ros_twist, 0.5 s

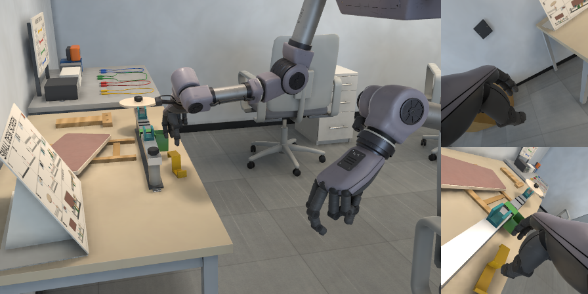R 432 -440 857, -1 0 -100, -2 -100 0, 66, tips 15 6 124, 24 87 126, 5 87 125, -11 40 66, -27 37 59. L 390 330 931, 0 0 -100, -100 0 0, 47, tips 15 -16 125, 23 -77 126, 5 -78 126, -11 -40 66, -27 -38 59. Base. Camera 868 922 1336, -38 -86 -34, -91 41 -1

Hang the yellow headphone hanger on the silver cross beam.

right_twist: {linear: {x: 0.001, y: 0.000, z: -0.092}, angular: {x: 0.00, y: 0.00, z: 0.00}}
right_gripper: {position: 0.066}
right_thumb: {thumb_x: 0.000, thumb_y: 0.000, thumb_z: 0.000}
right_index: {index_x: 0.000, index_y: 0.000, index_z: 0.000}
right_middle: {middle_x: 0.000, middle_y: 0.000, middle_z: 0.000}
right_ring: {ring_x: 0.000, ring_y: 0.000, ring_z: 0.000}
right_little: {little_x: 0.000, little_y: 0.000, little_z: 0.000}
left_twist: {linear: {x: 0.000, y: 0.000, z: 0.000}, angular: {x: 0.00, y: 0.00, z: 0.00}}
left_gripper: {position: 0.046}
left_thumb: {thumb_x: 0.000, thumb_y: 0.000, thumb_z: 0.000}
left_index: {index_x: 0.000, index_y: 0.000, index_z: 0.000}
left_middle: {middle_x: 0.000, middle_y: 0.000, middle_z: 0.000}
left_ring: {ring_x: 0.000, ring_y: 0.000, ring_z: 0.000}
left_little: {little_x: 0.000, little_y: 0.000, little_z: 0.000}
cmd_vel: {linear: {x: 0.000, y: 0.000}, angular: {z: 0.000}}
